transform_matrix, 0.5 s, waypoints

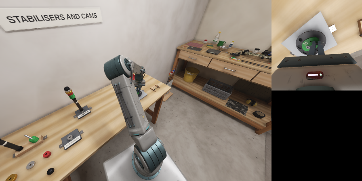R 529 -233 50, 0 2 -100, -28 -96 -2, 7. Base. Camera -5 108 644, 63 -37 -68, -51 -86 0
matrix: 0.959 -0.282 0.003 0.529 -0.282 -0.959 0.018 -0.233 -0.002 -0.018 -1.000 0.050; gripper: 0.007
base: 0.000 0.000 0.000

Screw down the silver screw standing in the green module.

matrix: 0.940 -0.341 0.005 0.529 -0.341 -0.940 0.016 -0.233 -0.001 -0.017 -1.000 0.049; gripper: 0.017
